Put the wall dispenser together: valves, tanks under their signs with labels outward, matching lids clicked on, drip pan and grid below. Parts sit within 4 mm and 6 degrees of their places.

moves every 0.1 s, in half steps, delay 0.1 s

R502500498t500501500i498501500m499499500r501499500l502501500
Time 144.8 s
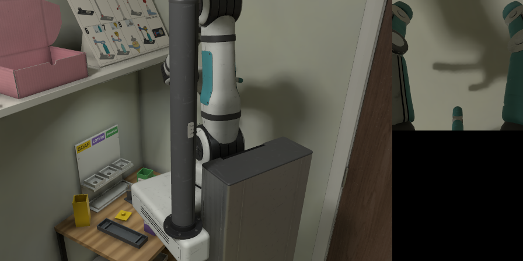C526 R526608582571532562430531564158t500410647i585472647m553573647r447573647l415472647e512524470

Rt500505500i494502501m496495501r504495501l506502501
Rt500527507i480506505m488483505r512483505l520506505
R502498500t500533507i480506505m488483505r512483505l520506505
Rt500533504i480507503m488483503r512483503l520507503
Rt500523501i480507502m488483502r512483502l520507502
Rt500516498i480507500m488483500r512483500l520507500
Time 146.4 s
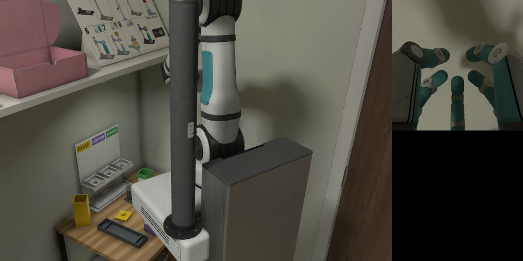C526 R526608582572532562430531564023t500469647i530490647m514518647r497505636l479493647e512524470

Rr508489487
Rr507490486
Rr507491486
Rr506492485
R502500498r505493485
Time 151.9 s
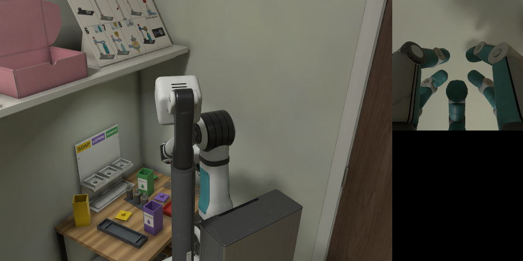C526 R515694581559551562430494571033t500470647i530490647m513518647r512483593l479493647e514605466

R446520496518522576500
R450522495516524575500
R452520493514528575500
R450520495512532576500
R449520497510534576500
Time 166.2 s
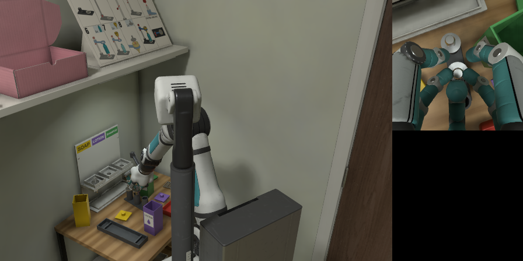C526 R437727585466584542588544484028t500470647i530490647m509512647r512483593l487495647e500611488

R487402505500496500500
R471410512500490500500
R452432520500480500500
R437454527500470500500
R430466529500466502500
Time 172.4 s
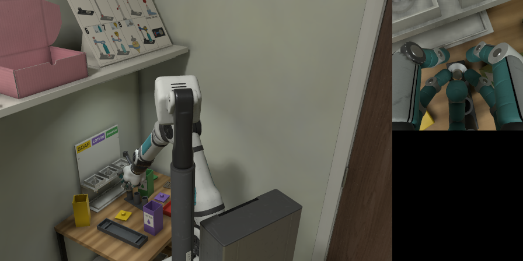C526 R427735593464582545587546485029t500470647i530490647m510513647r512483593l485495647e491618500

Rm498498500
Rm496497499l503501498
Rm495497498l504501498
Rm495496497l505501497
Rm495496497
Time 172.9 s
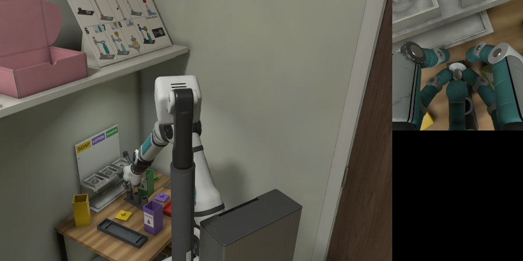C526 R427735593464582545587546485028t500470647i530490647m509512647r512483593l486495647e491618500

Rm495496496l506503496
hold
hold
R502472498
R502442498
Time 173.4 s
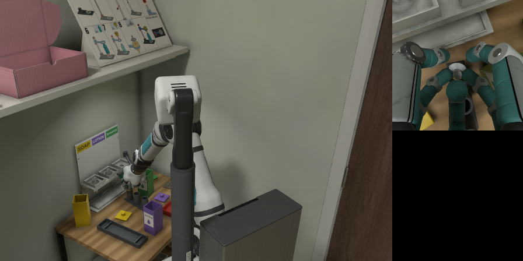C526 R427735593464582545587546485027t500470647i530490647m508511646r512483593l486495646e491618500

R502414498
R502402500
R501406504500498500500
R500422510500496500500
R501450513500494500500
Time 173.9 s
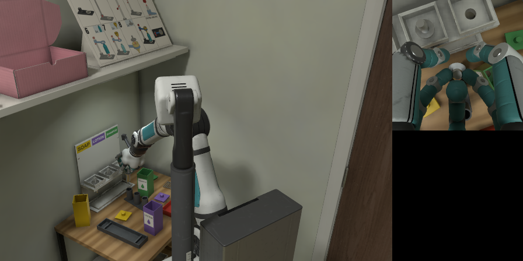C526 R426710594464582545588546487027t500470647i530490647m508511646r512483593l486494646e498612490

R500470516500490500500
R498476526500484500500
R496474536500480500500
R497472551500472502500
R495470560500468502500
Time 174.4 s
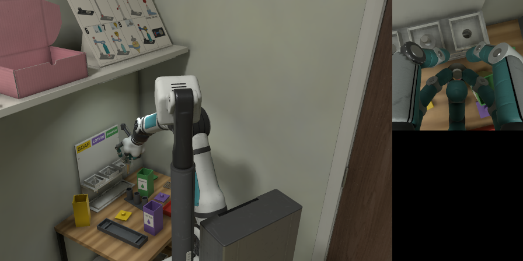C526 R425703601458582539589546499027t500470647i530490647m508511646r512483593l486494646e498613493

R495474558500472500500
R496478546500478500500
R499486524
R503494507502496502500
R502496498
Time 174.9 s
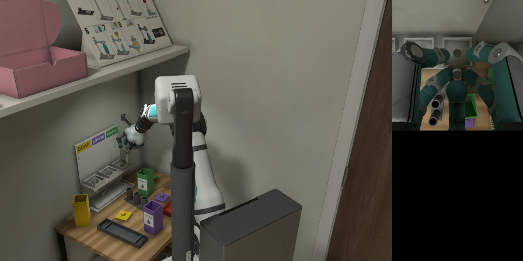C526 R424699612451582530587546516027t500470647i530490647m508511646r512483593l486494646e496619505

R502496498500500500500
hold
hold
hold
hold
R481500512502500498500
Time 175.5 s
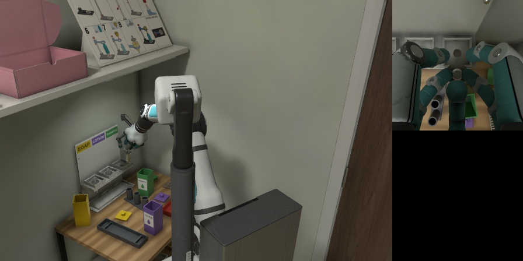C526 R424698612451582530587546516027t500470647i530490647m508511646r512483593l486494646e496619505

R460504522503500497500
R456516525503500495500
R467522521
R481526512502500498500
R493528503
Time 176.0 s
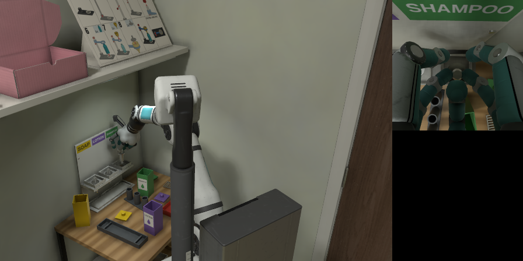C526 R414703618454583531589543517027t500470647i530490647m508511646r512483593l486494646e490625511

R500530498
R502530498
R504534501
R502540498
R502542498
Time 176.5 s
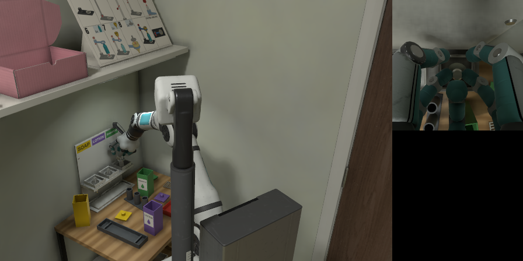C526 R414712618454583532589543517027t500470647i530490647m508511646r512483593l486494646e489627513

R502536498
R502520498
R502506498
hold
hold
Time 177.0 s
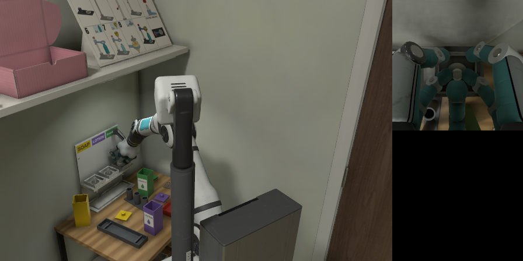C526 R414718618454583532589543517027t500470647i530490647m508511646r512483593l486494646e488629514

Rm505507500l492497500
hold
Rm505507500l492497500
Rm504505501l495499501
Rm501501501l499501501
hold
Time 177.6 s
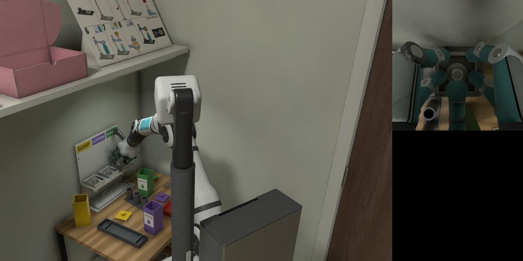C526 R414718618454583532589543517034t500470647i530490647m514519647r512483593l478492647e488629514

Rm499499500l502502500
Rl501501500
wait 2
R508476493
R516456483500502502500
R528460455497514512500
R536478428497528522500
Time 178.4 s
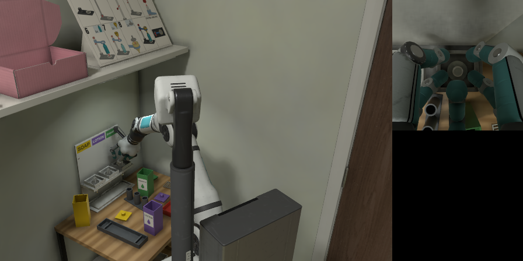C526 R416713616453582532588545515033t500470647i530490647m513519647r512483593l479493647e491623509

R540488413498540528500
R542496405498548528500
R542502403499552524500
R539504406500552520500
R531504433501540513500
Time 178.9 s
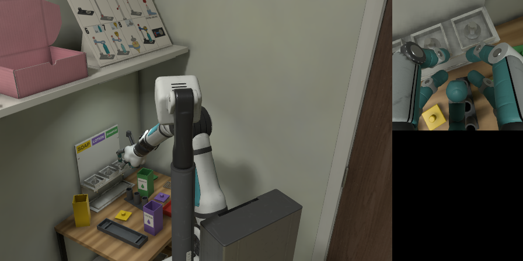C526 R425711594451571550576563484033t500470647i530490647m513519647r512483593l479493647e500611489

R520504464501522506500
R511502480501514504500
R509502479500512502500
R511502476500512502500
R513502476500514502500
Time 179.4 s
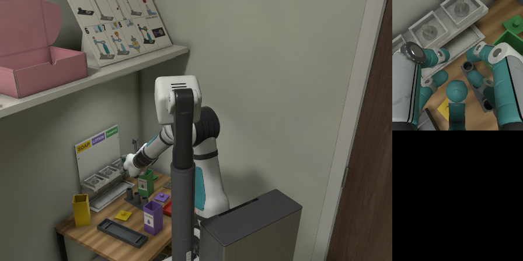C526 R431711582459567562564569467033t500470647i530490647m513519647r512483593l479493647e504607478

R511500478500514500500
R511500478500512500500
R512500474500514502500
R520500455500526502500
R527498432498540502500
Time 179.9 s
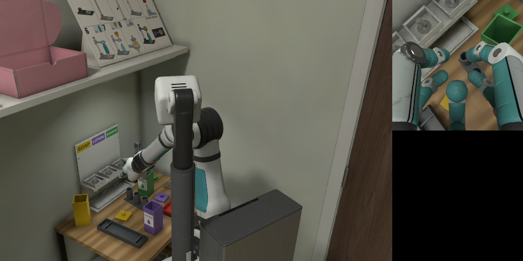C526 R433712577466567566559570460033t500470647i530490647m513519647r512483593l479493647e506606474

R535498416496548499500
R539500408493552496500
R539502406487554493500
R539502406482554490500
R539500408476550487500
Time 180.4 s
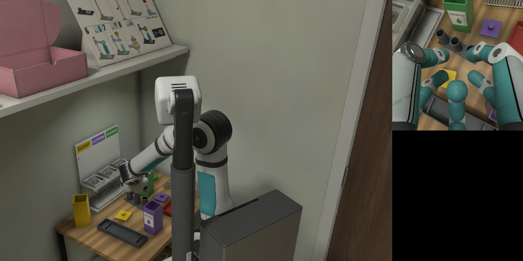C526 R444712552502572570534565432033t500470647i530490647m513519647r512483593l479493647e511605464

R536498412474546486500
R531498427476538488500
R524500446481526492500
R515500469487516493500
R507498489
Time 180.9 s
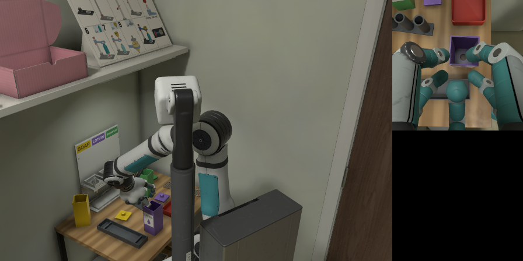C526 R453712533529581551515549414033t500470647i530490647m513519647r512483593l479493647e511605463

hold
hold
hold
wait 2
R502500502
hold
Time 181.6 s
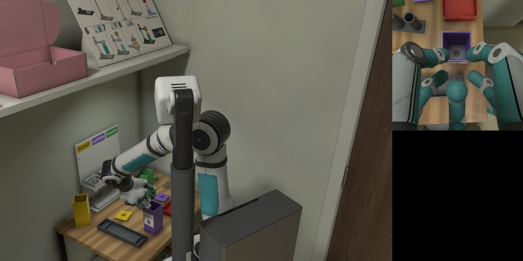C526 R453712531532582548513546412033t500470647i530490647m513519647r512483593l479493647e510605464

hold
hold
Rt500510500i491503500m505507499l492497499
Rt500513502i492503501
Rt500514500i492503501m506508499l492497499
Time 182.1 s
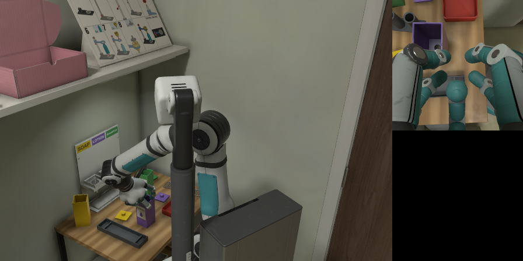C526 R453712531532582548513546412031t500478648i524492648m516523646r512483593l474492646e509605464

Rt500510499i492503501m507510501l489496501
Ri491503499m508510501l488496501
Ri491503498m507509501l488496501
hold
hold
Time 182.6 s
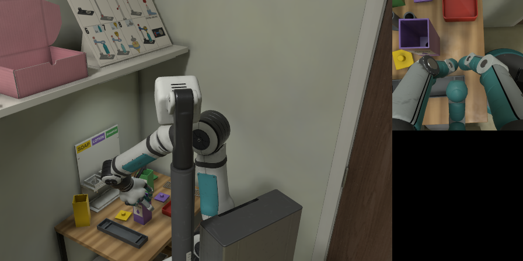C526 R453712531532582548513546412035t500487647i513496647m526535647r512483593l459486647e509605464

hold
R488498518
R471498539
R457500556500498500500
R451498563500496502500
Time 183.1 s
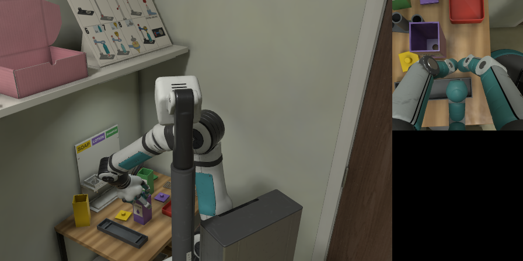C526 R449712537532582548513546412036t500488647i512496647m526536647r512483593l458486647e506605466

R457496554
R469498538502498500500
R485498521502498500500
hold
hold
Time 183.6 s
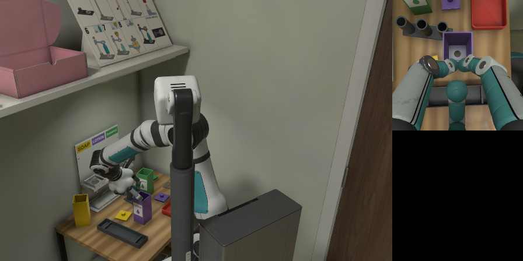C526 R440712548531582548515546412036t500488647i512496647m526536647r512483593l458486647e496608473

hold
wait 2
R502498498
R503498497
hold
hold
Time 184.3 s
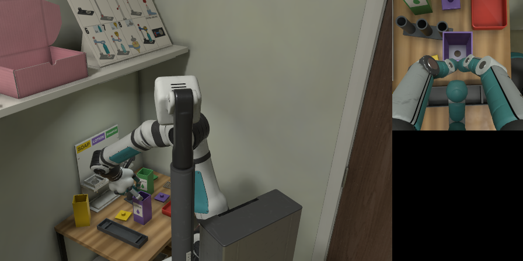C526 R440712547531582548515546413036t500488647i512496647m526536647r512483593l458486647e496608473

hold
R515508518
R525522536
R531532546
R531536546
R523538534
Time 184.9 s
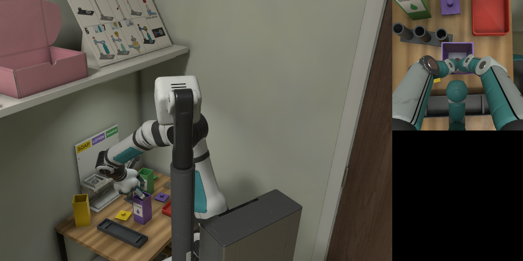C526 R445718555531582548515546412036t500488647i512496647m526536647r512483593l458486647e494609477

R515538518
R508522508
R506506501
hold
hold
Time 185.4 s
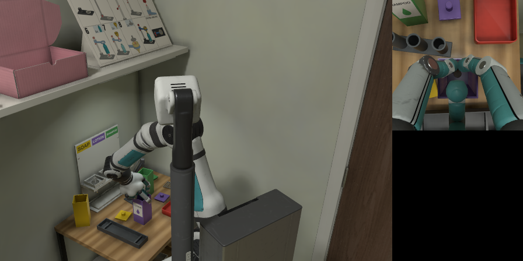C526 R447724559531582548515546412036t500488647i512496647m526536647r512483593l458486647e492610480

Rm494492500l511504500
Rm493490500
hold
hold
Rm495494499l506502499
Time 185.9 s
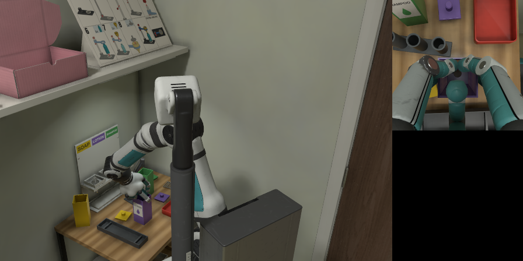C526 R447724559531582548515546413030t500488647i512496647m522529647r512483593l466489648e492610479

Rm492492497l509504497
Rm490490496l512505496
Rm489489495l514506495
Rm488489494l515508494
Rl516509493
hold
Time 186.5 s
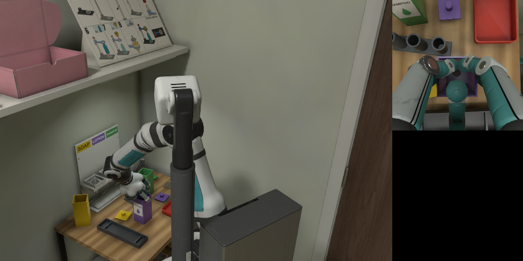C526 R447724559531582548515546413029t500488647i512496647m521527648r512483593l467488648e492610479

hold
R502478500
R502456500
R502440500
R499436504502498500500
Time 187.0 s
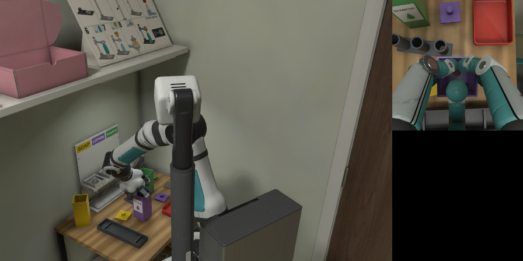C526 R447716559530582549515546413029t500488647i512496647m521527648r512483593l467488647e495609477

R494448507507492504500
R490464510513484505500
R486472517521472509500
R482474525526464512500
R482474527526458514500
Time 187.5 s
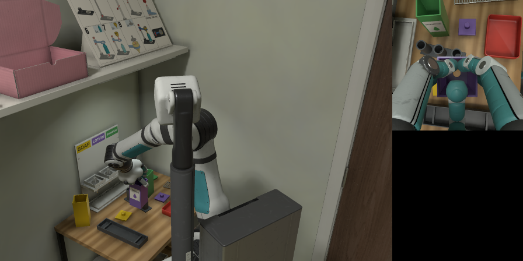C526 R443707563517576562525557422029t500488647i512496647m521527648r512483593l467488647e501607472

R477474528524454513500
R477472530522450513500
R475472531520450513500
R475472531514448511500
R477474532508450508500
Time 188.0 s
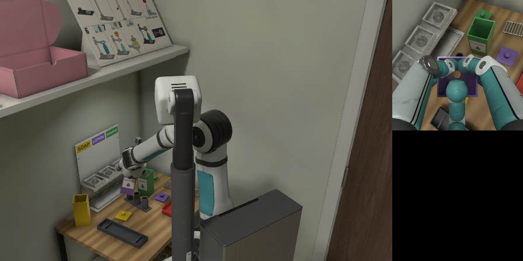C526 R435699571478562575546575452029t500488647i512496647m521527648r512483593l467488647e510605466

R484480525505462505500
R490486516502476500500
R493488511500482500500
R493486511500482500500
R491484512502484500500
